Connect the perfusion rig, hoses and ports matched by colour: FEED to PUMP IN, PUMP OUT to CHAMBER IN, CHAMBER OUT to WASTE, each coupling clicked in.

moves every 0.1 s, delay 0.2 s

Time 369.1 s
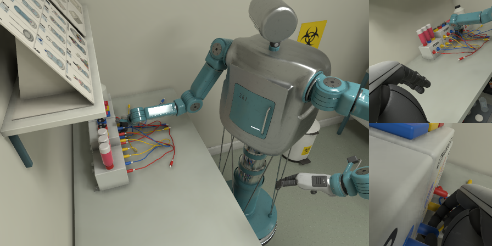C539 R416734518457590489475500597000t513537605i518558608m506545563e510692527 L595681386491592537598515487096t515512623i521394624m504394625e683624394

R500500500
R501500501
R501500501
Rt507526480i507474479
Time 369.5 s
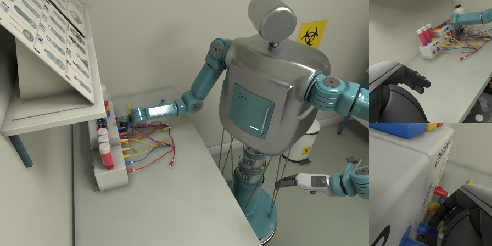C539 R416734518456589489474500597000t514536606i518557608m506545563e511693528 L594681386491592537598515487096t515512623i521394624m504394625e683624394

R500500500t506523484i506477483m500500499
Rt505520487i505480486m500501497
Rt505516490i504483489
Rt502509495i502491495m500500499
R498500499t500501500i500499500m500499502
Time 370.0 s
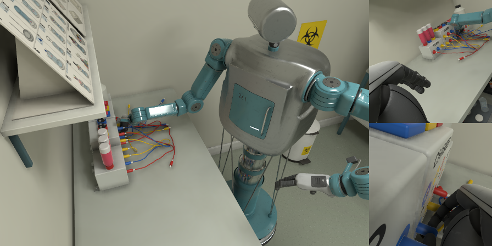C539 R416734518456589488474500597001t515536606i518557608m507546560e512693528 L594681386491592537598515487096t515512623i521394624m504394625e683624394

Rt500499500i500501500
Rt500499500
R502499501t501498500i500501500
R509495503t501497500i500502500
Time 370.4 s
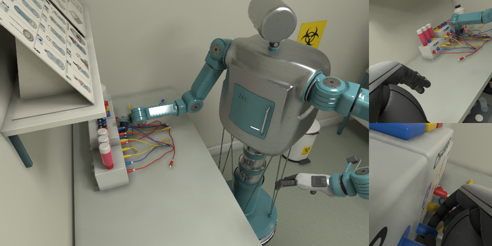C539 R416734518456589488474500597003t514534606i518559609m507545562e511693528 L595681386491592537598515487096t515512623i521394624m504394625e683624394

R517488506t501493500i499507499m500499505
R522479508t502495500i499506499m500498507
R519480506t502498500m500498508
R510489503i500501500m500500506
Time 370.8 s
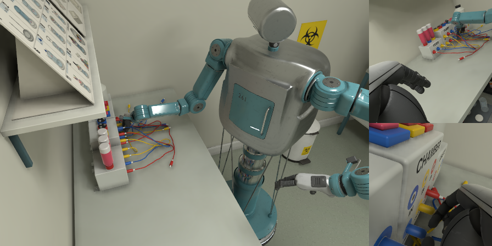C539 R422729520456589488474500596011t516528606i518565608m507544566e517695531 L594681386491592537598515487096t515512623i521394624m504394625e683624394

Rt501501500i500499500m500500505
hold
hold
R503497501t500497500i500503500
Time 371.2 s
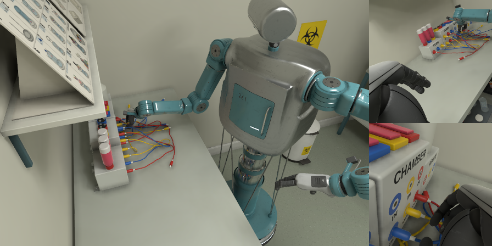C539 R425727521456589488474500596011t517529606i517565608m507543573e519696532 L594681386491592537598515487096t515512623i521394624m504394625e683624394

R507493502500499500500t499492501i499509500
R514487505500494500500t498486503i498514501e512504516
R518484506500487500500t497484509i498516509e518504527
R519486506500476500500t499485514i499516516e524503540
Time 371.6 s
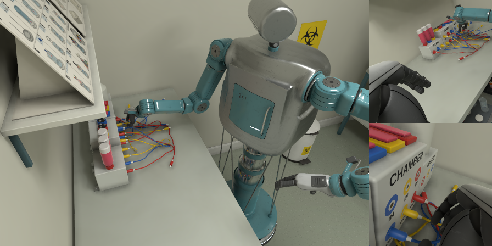C539 R428724522456589487471500596022t516521608i517573608m507543574e521697534 L594681386491592537598515487096t515512623i521394624m504394625e683624394

R519490504499468501500t500490512e527499550
R518495502499462501500
R516499500499460501500i500500501
R515501499499459500500t500499501
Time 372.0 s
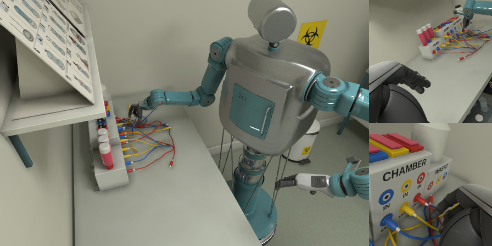C539 R436719523465589470434500575046t515506622i515590624m507543574e531696554 L594681386491592537598515487096t515512623i521394624m504394625e683624394

R514502499499459500500e504467561
R514502499498459500500e495458561
R514502499498460500500e485451556
R513503498498461500500
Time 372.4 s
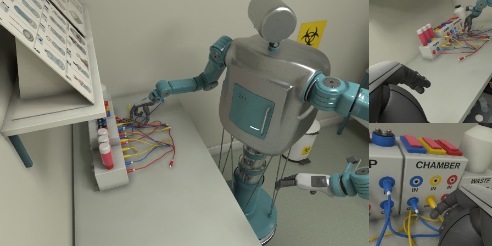C539 R443720522488588454403500525046t515505623i515589624m507543574e534684579 L594681386491592537598515487096t515512623i521394624m504394625e683624394

R512503498498462499500
R511503500498465499500e466453522
R510503500499467499500e475475506
R510503499499467499500e480494495
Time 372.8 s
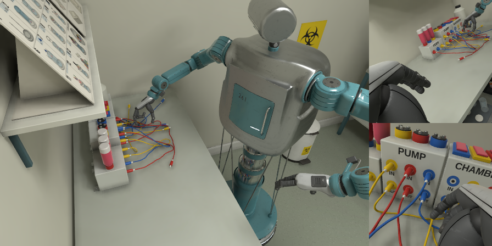C539 R450721521515587453404500471046t515505623i515589624m507543574e521662594 L594681386491592537598515487096t515512623i521394624m504394625e683624394

R511503498499463499500e479505487
R513504497498460500500e476509482
R514504496498459500500
R514504496499459499500
